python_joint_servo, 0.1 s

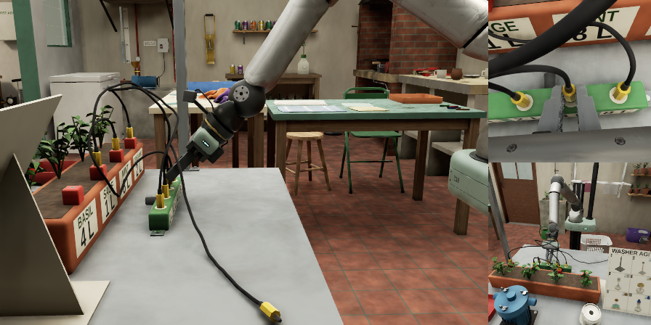R joints 28 49 22 102 8 -13 -29, 708 -106 67, 71 0 -70, 0 -100 -1, 13. Torso joints 495. Base. Camera 579 821 316, -2 -97 -24, -100 3 -1
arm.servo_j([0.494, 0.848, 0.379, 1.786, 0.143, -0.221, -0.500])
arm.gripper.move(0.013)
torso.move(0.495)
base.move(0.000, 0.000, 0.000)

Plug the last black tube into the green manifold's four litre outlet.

arm.servo_j([0.482, 0.866, 0.365, 1.775, 0.147, -0.213, -0.501])
arm.gripper.move(0.000)
